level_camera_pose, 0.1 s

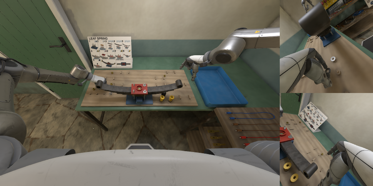R 295 413 442, 0 100 0, -34 0 94, 69, tips 9 -7 133, 16 109 135, 7 47 81, -11 43 71. L -307 644 489, 4 100 0, -99 3 -13, 7, tips 17 -35 123, 18 -67 124, 7 -49 68, -11 -47 60. Base. Head 0 55. Camera 691, 0 82 57, 100 0 0
R574603361500600500466500594069t500500500i500500500m500500500r500500500 L423661372504600500401503487007t500500500i500500500m500500500r500500500 B500500500 E500500

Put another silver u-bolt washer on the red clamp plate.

L423656377504600500401504487000t500491497i501508497
